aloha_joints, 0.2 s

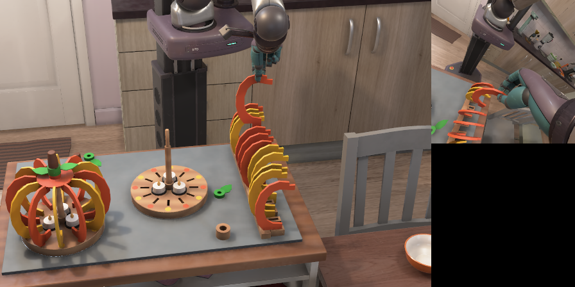R joints -15 48 -32 66 -151 -113 7, 510 12 306, -7 3 -100, -92 38 7, 2, tips 15 41 124, 22 58 124, 3 58 127, -10 40 66, -22 39 59. Torso joints 819. Base. Camera 1829 -634 1076, -77 31 -56, 37 93 1
[-0.258, 0.834, -0.559, 1.152, -2.636, -1.980, 0.119, 0.02, 0.015, 0.041, 0.124, 0.022, 0.058, 0.124, 0.003, 0.058, 0.127, -0.010, 0.040, 0.066, -0.022, 0.039, 0.059, 0.819, 0.000, 0.000, 0.000]

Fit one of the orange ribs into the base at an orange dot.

[-0.178, 0.791, -0.518, 1.128, -2.581, -2.012, 0.276, 0.00, 0.015, 0.051, 0.120, 0.021, 0.053, 0.123, 0.004, 0.055, 0.126, -0.010, 0.040, 0.066, -0.021, 0.039, 0.059, 0.820, 0.000, 0.000, 0.000]
